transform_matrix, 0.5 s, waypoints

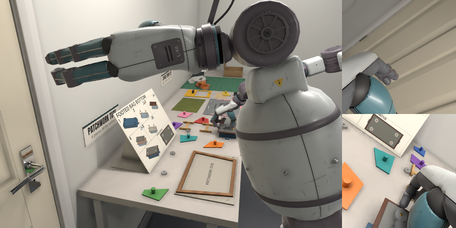R 686 -574 48, -1 -1 -100, 100 -4 -1, 15, tips 24 34 133, 26 82 135, 9 55 92. L 839 366 587, 89 -45 -9, -43 -88 19, 119, tips 21 14 152, 30 -130 154, 6 -130 154. Base. Camera 608 736 636, 26 -89 -36, -96 -28 -1
right matrix: 0.039 0.999 -0.010 0.686 0.999 -0.040 -0.015 -0.574 -0.015 -0.009 -1.000 0.048; gripper: 0.015; thumb: 0.024 0.034 0.133; index: 0.026 0.082 0.135; middle: 0.009 0.055 0.092
left matrix: 0.166 -0.430 0.887 0.839 0.134 -0.882 -0.453 0.366 0.977 0.194 -0.089 0.587; gripper: 0.119; thumb: 0.021 0.014 0.152; index: 0.030 -0.130 0.154; middle: 0.006 -0.130 0.154
base: 0.000 0.000 0.000

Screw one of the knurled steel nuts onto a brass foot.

right matrix: -0.507 0.862 -0.009 0.688 0.862 0.507 -0.005 -0.572 0.001 -0.010 -1.000 0.050; gripper: 0.014; middle: 0.009 0.055 0.093
left matrix: 0.166 -0.430 0.887 0.839 0.134 -0.882 -0.452 0.366 0.977 0.194 -0.089 0.588; thumb: 0.021 0.013 0.152
